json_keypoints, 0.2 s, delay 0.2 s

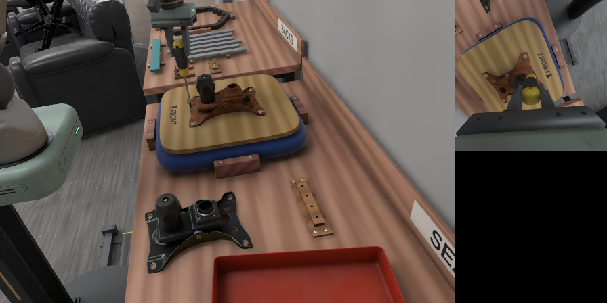R 450 217 279, 0 0 -100, -94 35 0, 31. Base. Camera 492 -770 624, 4 81 -58, 99 -13 -11
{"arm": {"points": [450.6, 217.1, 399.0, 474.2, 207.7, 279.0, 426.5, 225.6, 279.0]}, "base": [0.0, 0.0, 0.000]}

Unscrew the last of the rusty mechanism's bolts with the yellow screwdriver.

{"arm": {"points": [451.2, 185.3, 398.8, 458.5, 165.4, 278.9, 444.2, 204.3, 278.8]}, "base": [0.0, -0.2, 0.000]}
